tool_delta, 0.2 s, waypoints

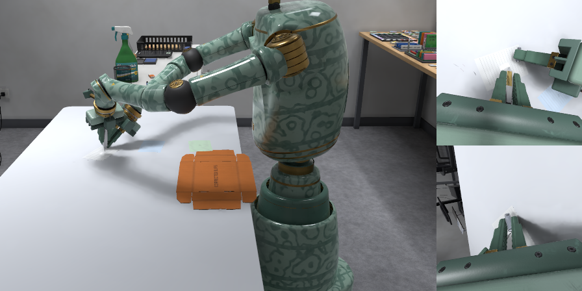R -388 624 1594, -64 70 -32, 53 70 47, 10. L -378 581 1535, -17 90 39, 81 -10 58, 12. Base. Camera 1405, 0 37 93, 100 0 0

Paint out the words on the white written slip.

R499502502500500500491 L499501504500500500488 B500500500
